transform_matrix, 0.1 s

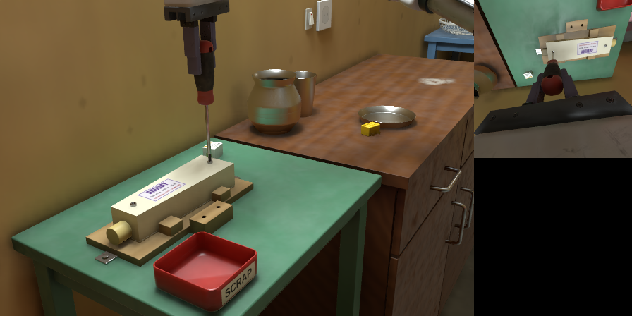R 753 148 1005, 0 -1 -100, -10 100 0, 31. Base. Camera 243 770 1179, 54 -75 -39, -82 -57 -3
matrix: -0.995 -0.100 -0.003 0.753 -0.100 0.995 -0.005 0.148 0.003 -0.005 -1.000 1.005; gripper: 0.031
base: 0.000 0.000 0.000

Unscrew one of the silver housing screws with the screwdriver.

matrix: -0.796 -0.605 -0.007 0.753 -0.605 0.796 -0.001 0.150 0.006 0.003 -1.000 0.999; gripper: 0.021
